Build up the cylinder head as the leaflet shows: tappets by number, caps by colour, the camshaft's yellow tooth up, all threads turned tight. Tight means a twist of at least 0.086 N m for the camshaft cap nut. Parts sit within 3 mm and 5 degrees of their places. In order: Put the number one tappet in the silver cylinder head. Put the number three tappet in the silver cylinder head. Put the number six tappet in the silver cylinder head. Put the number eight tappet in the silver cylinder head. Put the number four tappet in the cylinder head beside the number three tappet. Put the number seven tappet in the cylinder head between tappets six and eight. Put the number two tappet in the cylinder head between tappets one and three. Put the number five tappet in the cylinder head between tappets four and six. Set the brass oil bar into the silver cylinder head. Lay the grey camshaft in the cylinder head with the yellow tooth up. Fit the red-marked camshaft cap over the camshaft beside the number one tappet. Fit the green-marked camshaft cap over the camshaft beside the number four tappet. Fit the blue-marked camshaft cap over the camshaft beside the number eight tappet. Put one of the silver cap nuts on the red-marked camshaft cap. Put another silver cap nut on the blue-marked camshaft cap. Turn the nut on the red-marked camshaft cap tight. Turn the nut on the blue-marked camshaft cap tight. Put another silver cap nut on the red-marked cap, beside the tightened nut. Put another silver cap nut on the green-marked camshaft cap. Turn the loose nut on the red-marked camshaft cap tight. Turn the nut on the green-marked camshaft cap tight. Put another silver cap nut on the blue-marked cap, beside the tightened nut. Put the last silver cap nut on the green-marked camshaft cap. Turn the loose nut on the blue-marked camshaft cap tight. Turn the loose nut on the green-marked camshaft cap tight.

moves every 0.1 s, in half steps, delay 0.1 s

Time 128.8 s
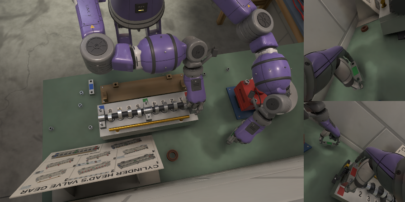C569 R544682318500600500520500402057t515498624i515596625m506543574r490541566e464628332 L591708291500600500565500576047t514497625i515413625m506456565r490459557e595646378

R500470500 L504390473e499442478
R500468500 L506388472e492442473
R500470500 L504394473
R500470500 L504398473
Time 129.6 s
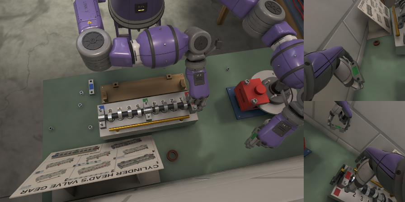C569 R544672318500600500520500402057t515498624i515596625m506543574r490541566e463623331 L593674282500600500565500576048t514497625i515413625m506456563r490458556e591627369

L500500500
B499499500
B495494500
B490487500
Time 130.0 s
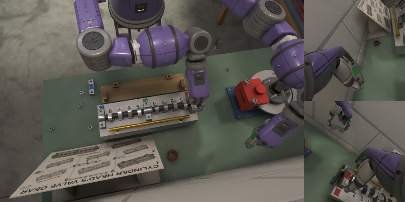C569 R544672318500600500520500402057t515498624i515596625m506543574r490541566e463623331 L593674282500600500565500576048t514497625i515413625m506456563r490458556e591627369

B484480500
B479474500
B476470501
B474466501
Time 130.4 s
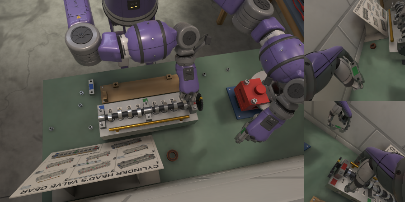C569 R534672324500600500520500402057t515498624i515596625m506543574r490541566e455623336 L583674287500600500565500576048t514497625i515413625m506456563r490458556e583627373

B472465500
B471463500
B472465500
B473466501
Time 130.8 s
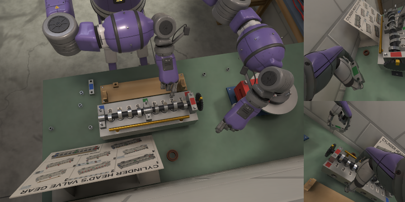C569 R517672332500600500520500402057t515498624i515596625m506543574r490541566e439623344 L566673296500600500565500576048t514497625i515413625m506456563r490458556e567627381

B476470501
B480475500
B484480500
B489486500
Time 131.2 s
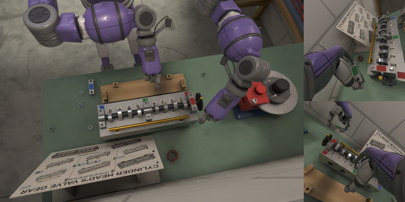C569 R504672339500600500521500402057t515498624i515596625m506543574r490541566e425623351 L553673303500600500565500576048t514497625i515413625m506456563r490458556e553627389

hold
hold
hold
hold
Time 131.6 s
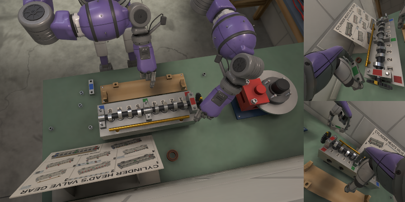C569 R501672341500600500521500402057t515498624i515596625m506543574r490541566e420623353 L550674304500600500565500576048t514497625i515413625m506456563r490458556e548627391

hold
hold
hold
hold
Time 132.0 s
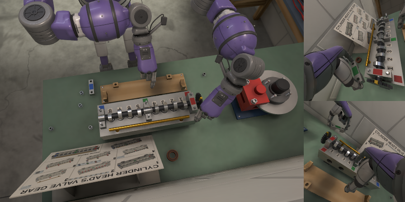C569 R501672341500600500521500402057t515498624i515596625m506543574r490541566e421623353 L550673305500600500565500576048t514497625i515413625m506456563r490458556e549627391

R474512501t500498500i500502500
R442524504
R415536505
R407540507e414518491
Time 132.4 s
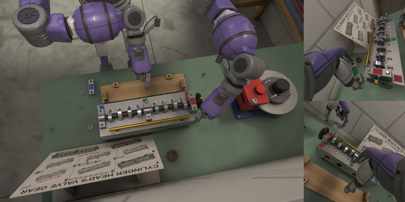C569 R494676341500600500521500402060t515496624i515598625m506543574r490541566e416624352 L550674305500600500565500576048t514497625i515413625m506456563r490458556e549627391

R404544508e409516496
R402544508e406518501
R399546507e406520507
R401544506
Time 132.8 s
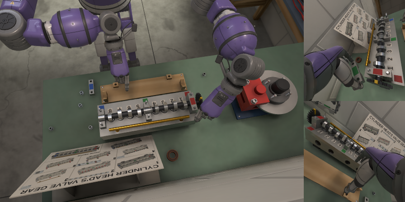C569 R474684343501600500521499402060t515496624i515598625m506543574r490541566e397628351 L550674304500600500565500576048t514497625i515413625m506456563r490458556e549627391

R404542508
R402544508500502502500
R399544507e403512534
R403542506e406504540
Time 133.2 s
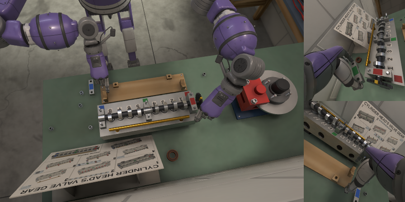C569 R453693344500600500520500402060t515496624i515598625m506543574r490541566e377633355 L550674304500600500565500576048t514497625i515413625m506456563r490458556e549627391

R407540507
R418536507
R450522504
R482510502
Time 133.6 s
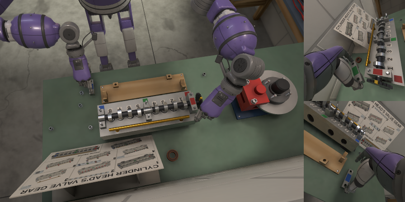C569 R435701346500600500520500402060t515496624i515598625m506543574r490541566e358634364 L550674304500600500565500576048t514497625i515413625m506456563r490458556e549627391

R500502500
hold
R500504500
R500526500
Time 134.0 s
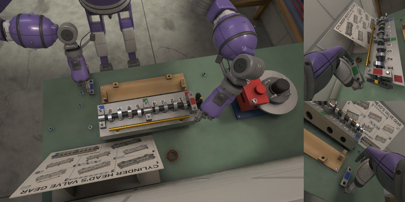C569 R435702346500600500520500402060t515496624i515598625m506543574r490541566e356635366 L550674304500600500565500576048t514497625i515413625m506456563r490458556e549627391

R500550502
R500556502500502500500e512526498
R502546502
R502530500
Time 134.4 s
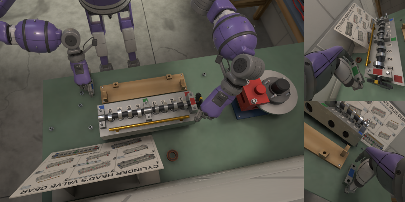C569 R435711346500600500519500402060t515496624i515598625m506543574r490541566e357639366 L550674304500600500565500576048t514497625i515413625m506456563r490458556e549628391

R500518502
hold
R500502500
hold
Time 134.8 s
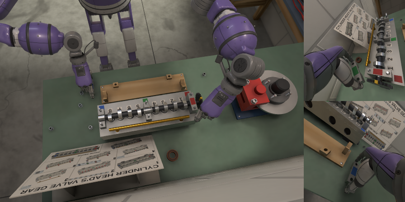C569 R435714346500600500519500402060t515496624i515598625m506543574r490541566e358641366 L550674304500600500565500576048t514497625i515413625m506456563r490458556e549628391

Rt500506500i500495500
Rt500511500i500489500
Rt500506500i500495500
Rt500505500i500495500
Rt500510501i500490501m500500497r500500497
Rt501517500i501483500
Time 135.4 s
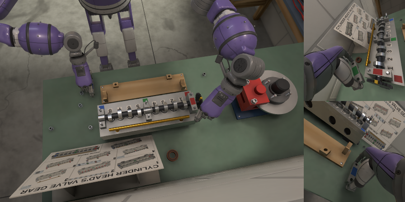C569 R435714346500600500519500402049t515503624i515590626m506543574r490541566e358641366 L550674304500600500565500576048t514497625i515413625m506456563r490458556e549628391

Rm500500497r500500497
Rt501517499i501483499m500500497r500500497
Rm500500497
Rm500500497r500500497
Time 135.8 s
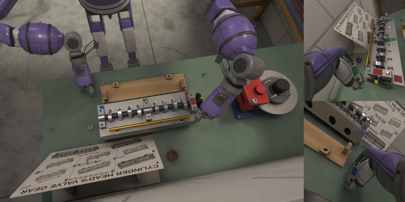C569 R435714346500600500519500402046t515505625i515588626m506544569r490541561e358641366 L550674304500600500565500576048t514497625i515413625m506456563r490458556e549628391

Rm500500497r500500497
L488492500500492500500
Rm500500497r500501498 L466482503500478500500
L444478506500468500500
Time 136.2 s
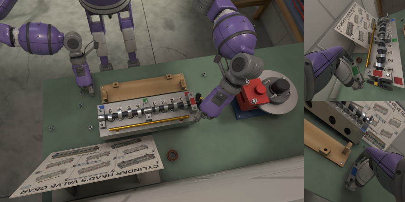C569 R435714346500600500519500402046t515505625i515588626m506544566r490541558e358641366 L549673304500600500562500578048t514497625i515413625m506456563r490458556e550628392

L430484508500464500500
Rt500517500m500501498r500501499 L422492508500462500500
L420498507498460502500
L422500506498460502500e506484507
